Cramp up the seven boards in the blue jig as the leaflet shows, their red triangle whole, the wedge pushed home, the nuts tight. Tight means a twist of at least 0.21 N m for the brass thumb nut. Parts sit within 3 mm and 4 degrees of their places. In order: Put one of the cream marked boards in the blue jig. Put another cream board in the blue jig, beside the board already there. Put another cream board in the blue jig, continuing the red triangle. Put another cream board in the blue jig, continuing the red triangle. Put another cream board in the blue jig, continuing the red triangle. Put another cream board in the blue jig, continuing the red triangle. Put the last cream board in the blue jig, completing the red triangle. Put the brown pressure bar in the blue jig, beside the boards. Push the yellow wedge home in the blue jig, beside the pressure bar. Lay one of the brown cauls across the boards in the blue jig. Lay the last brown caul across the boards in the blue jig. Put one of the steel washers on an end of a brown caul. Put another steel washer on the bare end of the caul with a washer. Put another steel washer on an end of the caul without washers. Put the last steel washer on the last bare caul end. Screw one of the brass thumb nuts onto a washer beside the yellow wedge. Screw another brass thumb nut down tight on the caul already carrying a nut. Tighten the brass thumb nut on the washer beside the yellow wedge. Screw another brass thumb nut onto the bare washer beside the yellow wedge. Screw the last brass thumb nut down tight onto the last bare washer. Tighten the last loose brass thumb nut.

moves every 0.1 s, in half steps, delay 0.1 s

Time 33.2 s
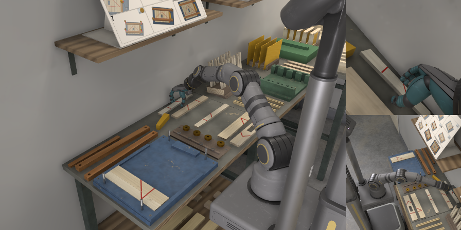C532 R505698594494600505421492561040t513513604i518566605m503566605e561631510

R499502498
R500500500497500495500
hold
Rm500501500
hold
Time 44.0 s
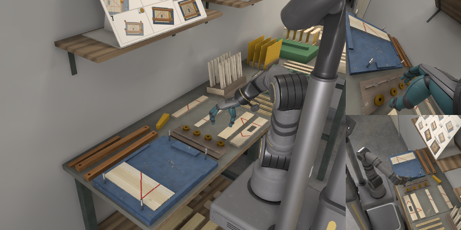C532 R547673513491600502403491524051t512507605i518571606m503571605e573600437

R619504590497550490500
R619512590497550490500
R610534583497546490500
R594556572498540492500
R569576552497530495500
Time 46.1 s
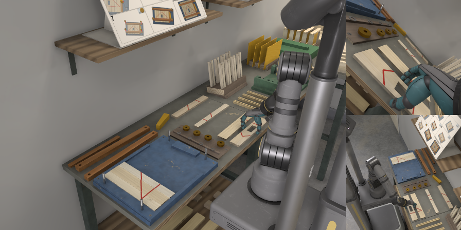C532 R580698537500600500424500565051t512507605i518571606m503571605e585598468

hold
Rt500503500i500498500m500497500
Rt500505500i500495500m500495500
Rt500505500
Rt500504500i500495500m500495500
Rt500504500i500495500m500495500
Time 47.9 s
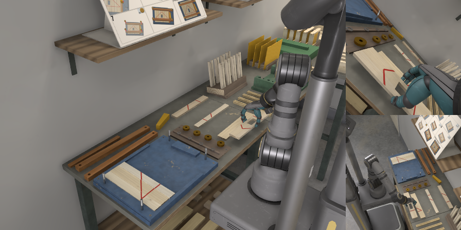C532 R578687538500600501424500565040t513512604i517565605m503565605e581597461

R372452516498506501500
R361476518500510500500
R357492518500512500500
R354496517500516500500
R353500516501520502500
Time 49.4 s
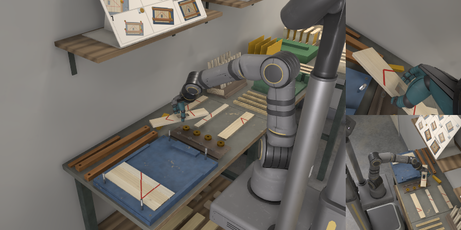C532 R504677529501600499463502593040t512512605i517565605m503565605e574597465

R451498399501552502500e476512538
R463498399501550502500
R468498400500550500500
R473500400500550500500
R475500401500550500500
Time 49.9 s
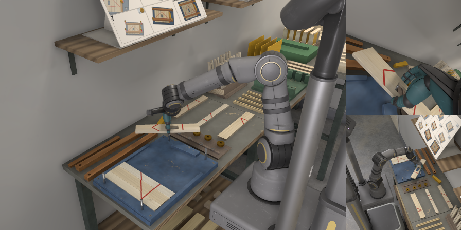C532 R494677509500600500497500600040t512512605i517565605m503565605e569599471

R476500402500550500500
R477500404500550500500
R477502404499550498500
R477506404499550498500
R478514406499550498500
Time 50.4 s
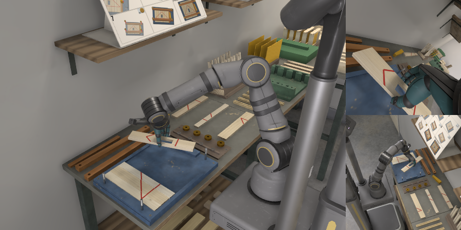C532 R489677488500600500534500594040t512512605i517565605m503565605e554606476

R480526412500548500500
R484538426500544500500
R489548446500538500500e444532485
R493552469498528501500e459524482
R498548485e475514482
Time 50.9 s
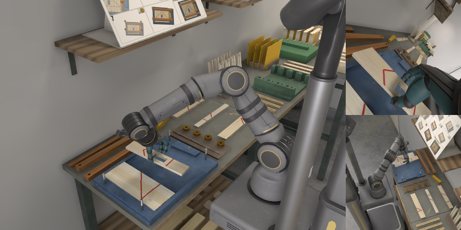C532 R485683472500600501562499579040t512512605i517565605m503565605e540613474

R500536496e487508489
R500522500e494504494
hold
R501504502500500500500
hold
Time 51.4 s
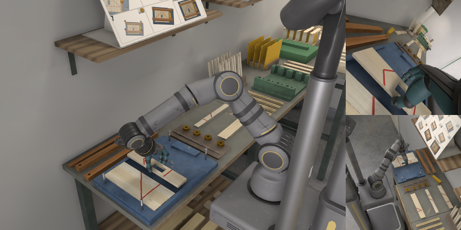C532 R485689471500600500565500576040t512512605i517565605m503565605e539614473

hold
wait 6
R502504503
R502508503503500501500
R502514503
R502516503
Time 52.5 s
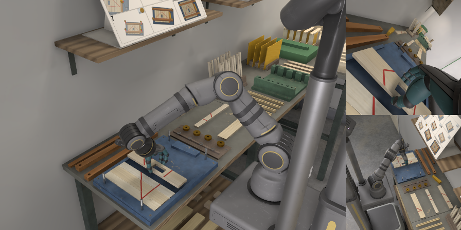C532 R485690471500600501565499576040t512512605i517565605m503565605e538615473

R503516501
R504514500
R504512500497500499500
R501512502496500498500
R499508503495500496500
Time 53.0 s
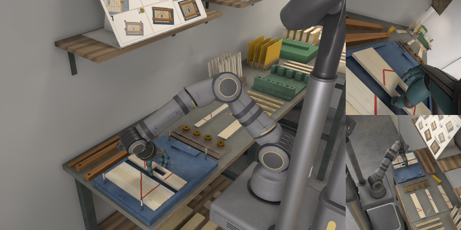C532 R485693471500600501565499576040t512512605i517565605m503565605e538615473

R499506503
R499502503
hold
Rt500516497i501490499
hold
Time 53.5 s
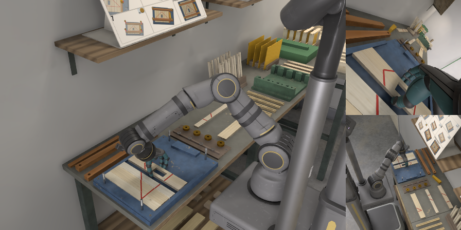C532 R485694471502600499565499576040t512512605i517565605m503565605e537616473

hold
Rt500508499i500495499m500497499
Rt501500500i499500500m500499500
Rt500499500i499501500m500501500
R500498500498500501500t500499500i499502500m500502500
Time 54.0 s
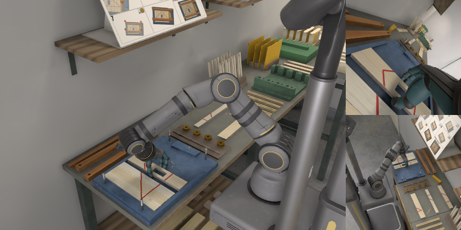C532 R485694471502600499565499576042t512511604i518565605m503565605e537616473

R501496502492500507500t500499500i500503500m500503500
R501492502485500514500t500498500i500503500m500503500
R501490502478500518500t500497500i500504500m500503500
R499490498478500518500t500498500
R493492492483500515500t501499500i500501500
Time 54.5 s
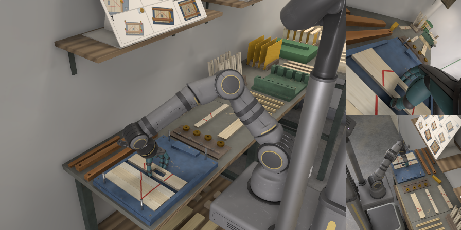C532 R485694471495600492565510575049t511508604i518569605m503569605e540614474

R486496485t501501500
R484498481
R484500481
R488500488
hold
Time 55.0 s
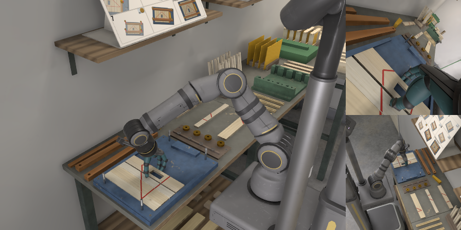C532 R482693468490599486564517575049t512508604i518570605m503570605e542613475

R496498498
hold
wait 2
R503496505t500503500i501500500
R507488508t501503500i500498500
R510464513500496500500t501507500i500495500m500497500
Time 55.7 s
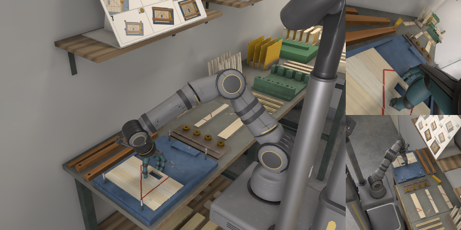C532 R482693467490599486564517575049t512509604i518571605m503571605e541613474

R516440519502490499500t501512498i499491499m500495499e535474500
R536430544501480497500t501515498i500490499m500493499
R559436572503470498500t500498500i500500501m501500500
R579456597503462498500i500503501m500500501
R591476609503456498500t499491501
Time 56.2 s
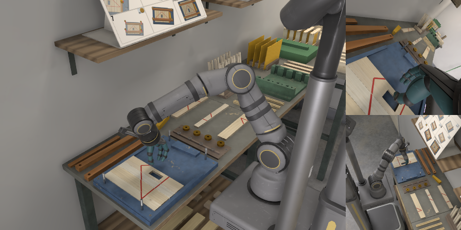C532 R486683473492599486558516580029t514522603i518562605m503565605e549607474

R597490615505454497500m500499500
R596496617505452497500
R594498618508452498500
R589498621506450499500
R582498626506450499500
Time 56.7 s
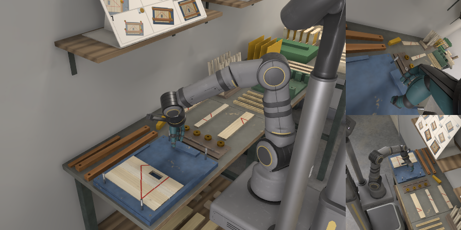C532 R504680495497599487530513594040t513513604i517565606m504566605e570597461

R573498629506448499500
R562500631507448500500
R552500634507448500500
R543500638507448500500
R533500641507450500500
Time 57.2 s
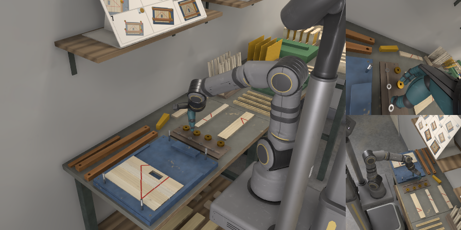C532 R519680520501600490496510599040t513513604i517565606m504566605e576597453

R522500645508448502500
R514500648507450503500
R504500651507450503500
R497500654507450503500e510534629
R489502653507450503500
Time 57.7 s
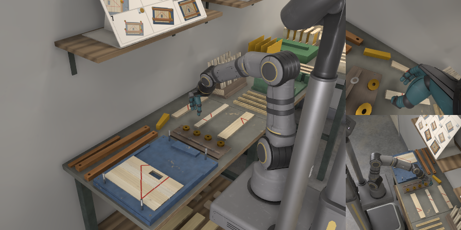C532 R523680552503600495459506591040t513513604i517565606m504566605e575600474

R487504653505452504500
R485510646503454505500
R486520637503458505500
R490538611503464505500
R493552581503472505500
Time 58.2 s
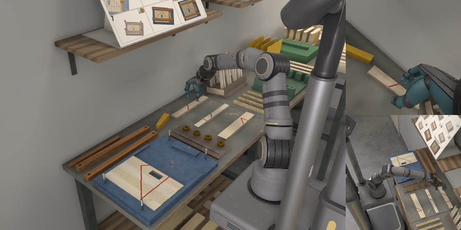C532 R521681581502600499432502573040t513513604i517565606m504566605e579615501

R494556548502482503500
R496548524501488502500
R496532509
R498518501
hold
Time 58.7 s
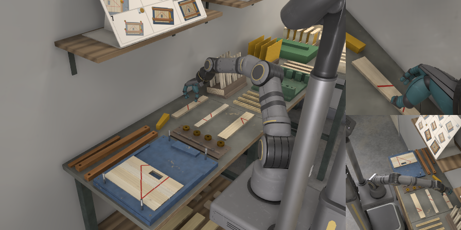C532 R520690589501600500424501565040t513513604i517565606m504566605e579623509

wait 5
R499500498
hold
hold
hold
R499520498
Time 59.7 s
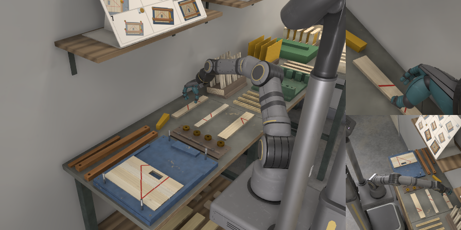C532 R520691589500600500424500565040t513513604i517565606m504566605e579623509

R498538497
R498550497
R499544498
R500528500
hold
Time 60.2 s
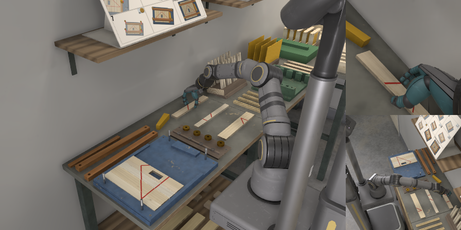C532 R520698589500600500424500565040t513513604i517565606m504566605e579625510

hold
hold
Rt500505500i500494500m500495500
hold
R502502499500500500500t500505500i500494500m500495500
Rt500504500i500493499m500495500
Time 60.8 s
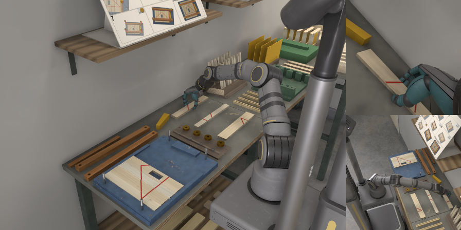C532 R520699589500600500424500565032t513516604i517562606m504561605e579626510

Rt500499500i500493499m500495500
R500502500t500501500i500498500m500499500
Rt500508499i500496499m500500499
Rt501515497i500494498m500499499
Rt501517496i500491498m500496499
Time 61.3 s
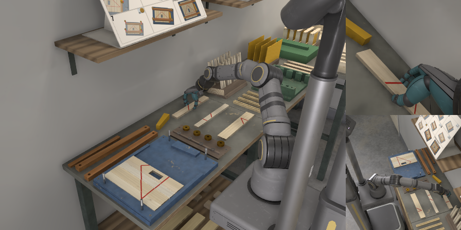C532 R520699589500600500424500565029t513517605i518558605m504559605e579626510

Ri500491498m500496499
R500484500i500490498m500495499
R499456498
R496420489500504500500
R492390472500512500500
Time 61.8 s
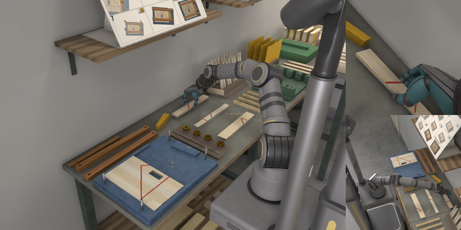C532 R520696588500600500424500565028t513518604i518559606m503559605e579625510

R484388442500524500500
R475406408500534500500
R466440381500544500500
R465468367500550500500
R466486366500552500500
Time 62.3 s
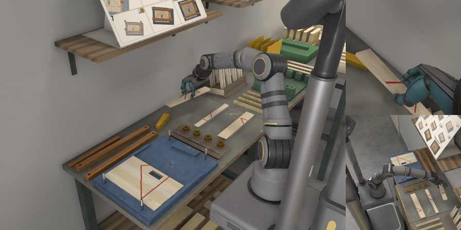C532 R516678574500600500438500579028t513518604i518559606m503559605e576609495

R467494368498552501500
R468498372498552501500
R465498376498552501500
R466500378500554500500
R467498380500554500500
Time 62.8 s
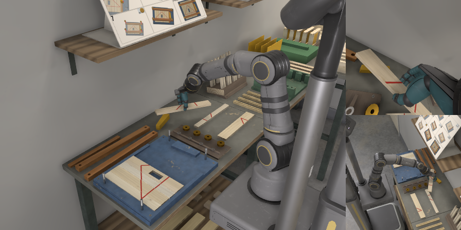C532 R509677545500600500473500596028t513518604i518559606m503559605e569599470

R468500381500554500500
R467498382500554500500
R467500382499554498500
R466500381499552498500
R466500378499552498500
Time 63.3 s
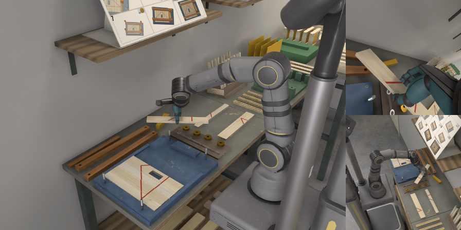C532 R503677524499600501506499600028t513518604i518559606m503559605e569598464

R465500376497552499500
R465502372497554499500
R463502368497554499500e447518513
R464508366497552499500
R465518367497550499500
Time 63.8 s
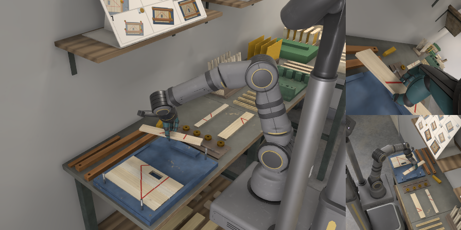C532 R496677499499600501541499591028t513518604i518559606m503559605e562600464

R470534383497544499500
R476554409497538499500
R484560442499528498500
R491558470
R497542488
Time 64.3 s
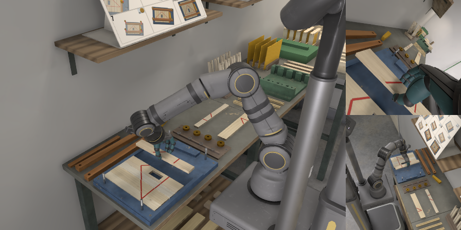C532 R491685479500600501564500577028t513518604i518559606m503559605e548606466

R499524498498502501500
hold
hold
R501500502
R501500502t502515497i499489497m500494498
hold
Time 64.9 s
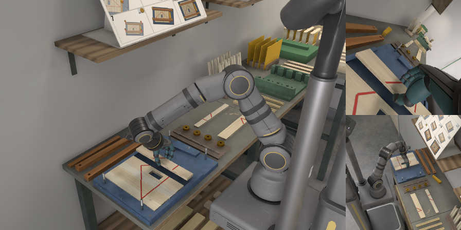C532 R491689478500600500566500575028t513518604i518559606m503559605e545608466

hold
hold
hold
R502500503
hold
hold
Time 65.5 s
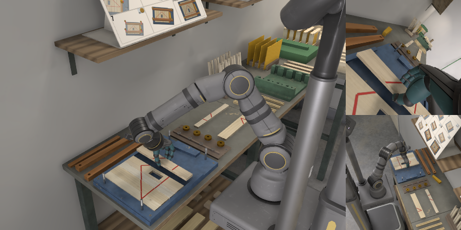C532 R491689478500600500566500576028t513518604i518558605m503559605e545608466

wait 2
R502504503503498501500
R502508503505496501500
R502514503505496501500
R502516503
R503516501
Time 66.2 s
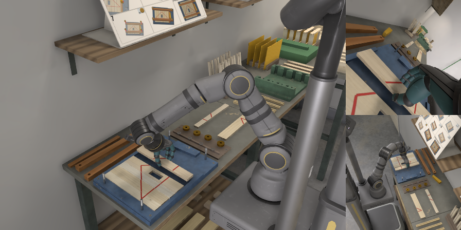C532 R491691479499600502564499577028t513518604i518558605m503559605e545608466

R504514500
R503512501499500498500
R501512502498500497500
R499510503
R499506503496500498500
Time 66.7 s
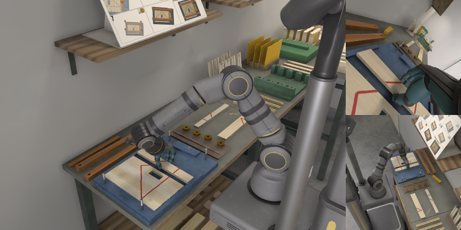C532 R492694478500600502564498577028t513518604i518558605m503559605e544608466

R499502503
hold
hold
Rt500511498i500493499m500496499
Rt500504500i500497500m500499500
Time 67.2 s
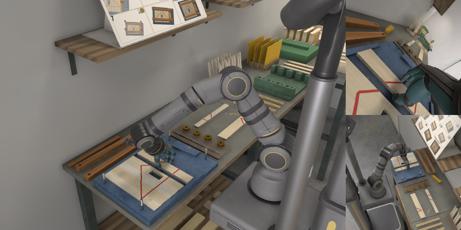C532 R491694479501600501564499577028t513518604i518559605m503559605e544609467

Rt500499500i500501500m500501500
R501498502t500499500m500501500
R501496502491500508500t500498500i500502500m500502500
R501492502481500516500t500498500i500502500m500502500
R501490502474500523500t500497500i500503500m500503500
R500490500472500524500t500498500i500503500
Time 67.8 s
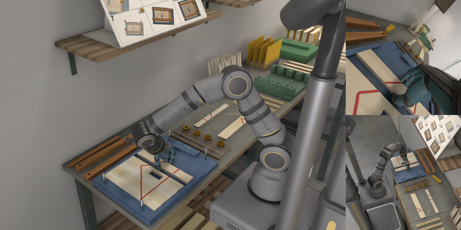C532 R491694479496600495564506577034t513515605i518562606m503562605e547607467

R493494492480500517500t500499500
R487496487487500510500
R483498482t500501500
R485498483
R490500487
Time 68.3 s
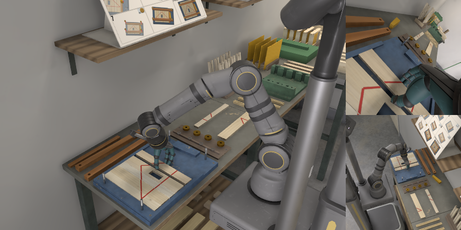C532 R489693476487598484563520575037t513514605i518564606m503564605e550605467

R493500492
hold
hold
hold
R502496503t500503500i500496500
R504488507t500505499i500496499m500498499
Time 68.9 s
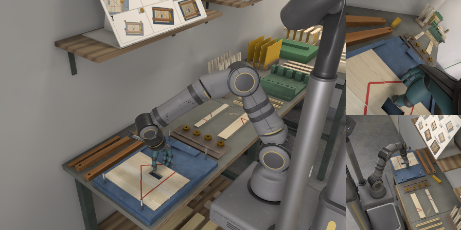C532 R488693475487598484563520575037t513515605i518565606m503564605e549606467

R507462508t500510498i500493498m500496499
R508438514500498500500t501514497i500490498m500495499
R523428538502486499500t501510498i500493499
R538436568503470498500t499493501i500504501m500501500
R555458595505458497500m500502501
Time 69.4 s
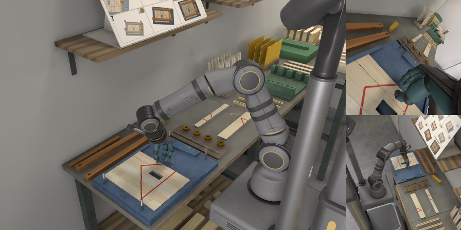C532 R489685477487598484562521576016t514528602i518555604m503559604e553603466

R563476609505452497500t499491502
R565490613507450496500
R566498610507450496500
R564498606508450498500
R561500601508450498500
